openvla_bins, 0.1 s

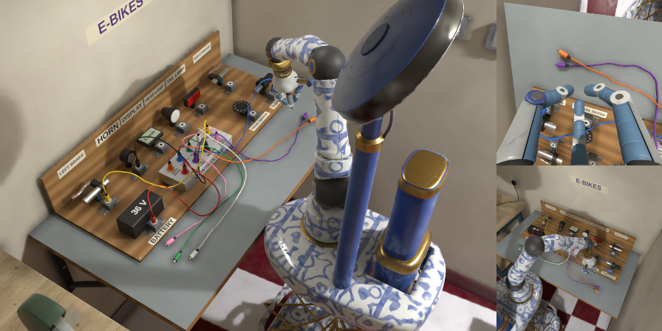R 145 -218 1952, 22 55 80, -76 61 -21, 20, tips 0 -18 147, 15 9 147, -15 9 146. Base. Camera 1387, -1 -69 -72

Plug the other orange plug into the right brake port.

144 130 141 129 127 126 35 128 128 128 128 128 128 128 128 128 128 128 128
